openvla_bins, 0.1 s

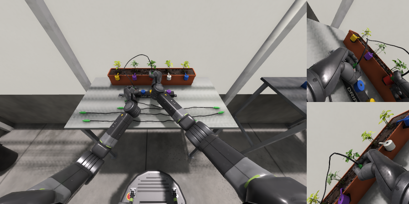R -24 -211 730, -64 -49 59, 76 -49 43, 0, tips 29 55 101, 20 43 106, 7 45 62, -10 44 56, -22 42 51. L -123 -104 711, 41 -51 76, 90 33 -28, 0, tips 19 -39 102, 20 -51 104, 7 -43 65, -9 -40 58, -21 -40 53. Base. Head 0 45. Camera 533, 0 -66 -75

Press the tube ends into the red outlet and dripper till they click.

128 128 128 128 128 128 0 128 128 128 128 128 128 128 128 128 128 128 128 128 128 128 128 128 128 128 128 128 0 128 128 128 128 128 128 128 127 127 127 127 127 128 128 128 128 128 128 128 128
